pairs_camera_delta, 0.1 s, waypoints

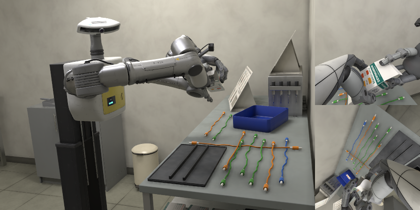R 209 -118 1347, 41 -17 89, 18 98 11, 63, tips 15 28 134, 25 64 135, 5 150 123, -11 64 131. L 228 -100 1406, 7 94 -32, -93 18 33, 63, tips 12 -10 134, 26 -89 136, 8 -89 135, -11 -46 60. Base. Camera 563, -7 -98 -21

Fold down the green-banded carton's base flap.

R: position x=-1 y=+25 z=-9 rotation rx=+11.5 ry=-0.5 rz=-3.0 grip=-1 thumb thumb_x=+0 thumb_y=+0 thumb_z=+0 index index_x=+1 index_y=+0 index_z=+1 middle middle_x=+0 middle_y=+0 middle_z=+0 ring ring_x=+0 ring_y=+0 ring_z=+0 | L: position x=-1 y=+0 z=+0 rotation rx=+0.4 ry=+0.8 rz=-0.1 grip=-15 thumb thumb_x=-8 thumb_y=-18 thumb_z=-2 index index_x=-1 index_y=+8 index_z=-1 middle middle_x=-1 middle_y=+9 middle_z=-1 ring ring_x=+0 ring_y=+0 ring_z=+0 | base forward=+0 left=+0 turn_left=+0.0
